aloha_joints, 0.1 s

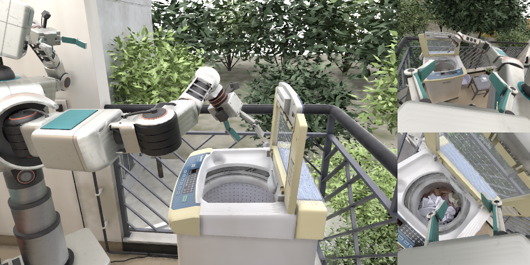R joints 97 57 -86 93 -146 95 -8, 708 -462 1086, 56 -23 -80, 17 -91 38, 96. L joints 84 43 -8 138 -101 96 6, 298 118 1401, 34 -89 -29, -93 -35 -2, 144. Torso joints 301. Camera -32 -1133 1474, 57 74 -35, 79 -62 -3
[1.473, 0.750, -0.140, 2.412, -1.757, 1.680, 0.106, 1.00, 1.691, 0.990, -1.504, 1.624, -2.556, 1.658, -0.135, 0.67, 0.301]

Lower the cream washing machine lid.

[1.469, 0.751, -0.139, 2.414, -1.757, 1.679, 0.106, 1.00, 1.858, 0.999, -1.567, 1.584, -2.487, 1.727, -0.463, 0.78, 0.302]
